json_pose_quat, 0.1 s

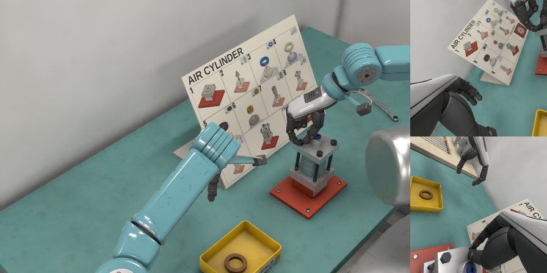R 533 -69 169, -1 -1 -100, 57 82 -1, 1, tips 16 36 123, 16 59 125, 7 45 63. L 525 189 173, 0 0 -100, -96 28 0, 57, tips 15 -10 124, 21 -83 126, 4 -83 125. Base. Camera -159 616 1005, 64 -40 -66, -52 -85 0
{"right": {"position": [0.533, -0.069, 0.169], "rotation": [0.001, -0.298, -0.954, 0.006], "gripper": 0.001, "thumb": [0.016, 0.036, 0.123], "index": [0.016, 0.059, 0.125], "middle": [0.007, 0.045, 0.063]}, "left": {"position": [0.525, 0.189, 0.173], "rotation": [0.002, -0.599, 0.801, 0.000], "gripper": 0.057, "thumb": [0.015, -0.010, 0.124], "index": [0.021, -0.083, 0.126], "middle": [0.004, -0.083, 0.125]}, "base": [0.000, 0.000, 0.000]}

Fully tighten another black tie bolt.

{"right": {"position": [0.534, -0.069, 0.168], "rotation": [0.001, -0.505, -0.863, 0.001], "gripper": 0.000, "thumb": [0.017, 0.048, 0.120], "index": [0.018, 0.046, 0.120]}, "left": {"position": [0.526, 0.189, 0.172], "gripper": 0.058}}
